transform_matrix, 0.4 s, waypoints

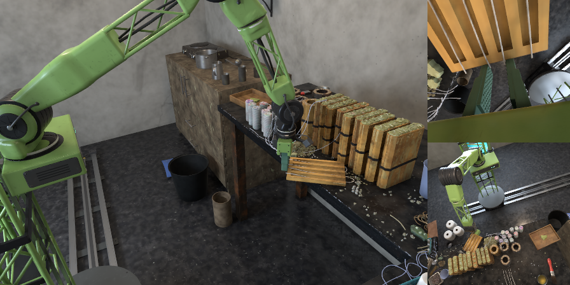R 836 -283 858, 0 0 -100, -72 -70 0, 23. Base. Camera 206 -1035 1524, 37 79 -49, 88 -46 -8
matrix: 0.699 -0.715 -0.001 0.836 -0.715 -0.699 -0.004 -0.283 0.002 0.004 -1.000 0.858; gripper: 0.023
base: 0.000 0.000 0.000

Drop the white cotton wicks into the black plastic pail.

matrix: 0.699 -0.715 -0.002 0.836 -0.715 -0.699 -0.006 -0.283 0.003 0.005 -1.000 0.861; gripper: 0.000
